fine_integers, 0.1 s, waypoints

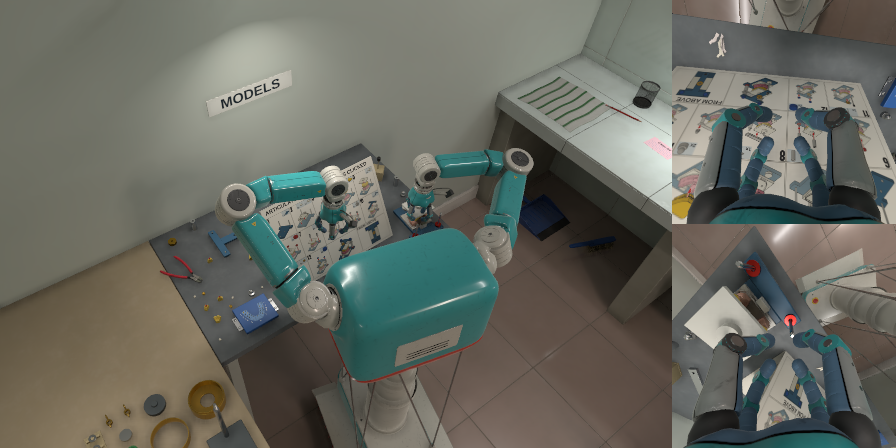R 344 -206 118, 0 -1 -100, -36 93 -1, 31, tips 0 -22 123, 22 0 123, 0 22 123, -22 0 123. L 331 102 178, 0 0 -100, -91 41 0, 38, tips 0 26 123, 26 0 123, 0 -26 123, -26 0 123. Base. Camera -662 488 1474, 60 -24 -77, -35 -94 2
34406,-20597,11839,5740,-30874,140,3133,0,-2232,12267,2246,0,12341,0,2241,12327,-2218,0,12289,33145,10218,17762,17006,-26399,75,3829,0,2573,12294,2587,0,12286,0,-2596,12301,-2554,0,12306,0,0,0

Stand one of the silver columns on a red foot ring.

38700,-21108,13530,5944,-30845,151,3117,0,-2246,12267,2218,0,12312,0,2187,12250,-2248,0,12296,33137,10234,17713,17110,-26310,46,3862,0,2582,12293,2674,0,12283,0,-2591,12299,-2564,0,12302,-37,-1,1
